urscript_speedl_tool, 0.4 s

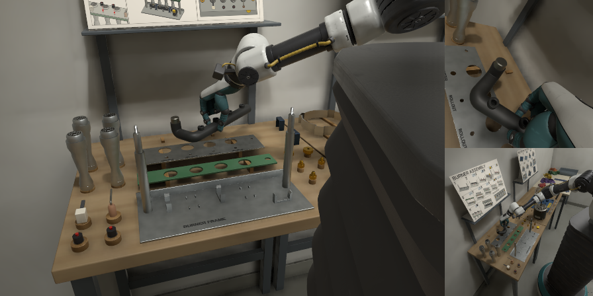R -27 321 799, -1 100 -1, -79 -1 61, 11, tips 15 28 124, 15 63 125, 7 45 62, -10 43 56, -22 42 51. Base. Camera 393, -1 44 90, 100 2 0

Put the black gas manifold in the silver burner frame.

speedl(in_tool([0.039, -0.032, -0.005, 0.00, 0.03, -0.58]), a=5)
rq_move(255)
set_thumb([0.000, 0.000, 0.000])
set_index([0.000, 0.000, 0.000])
set_middle([0.000, 0.000, 0.000])
set_ring([0.000, 0.000, 0.000])
set_little([0.000, 0.000, 0.000])
set_base([0.000, 0.000, 0.000])
